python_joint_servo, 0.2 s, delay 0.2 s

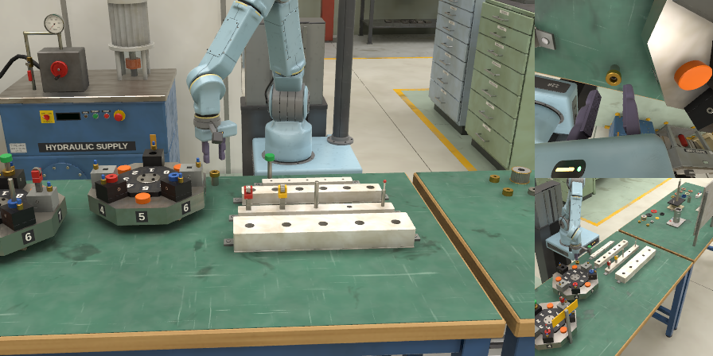R joints 10 20 -34 128 8 42 81, 355 -234 83, 1 -1 -100, 51 -86 1, 34. Torso joints 482. Base. Camera 1800 -152 655, -91 5 -40, 5 100 0
arm.servo_j([0.168, 0.355, -0.602, 2.229, 0.145, 0.735, 1.408])
arm.gripper.move(0.034)
torso.move(0.482)
base.move(0.000, 0.000, 0.000)

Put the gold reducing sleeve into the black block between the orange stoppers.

arm.servo_j([0.174, 0.352, -0.599, 2.240, 0.148, 0.725, 1.397])
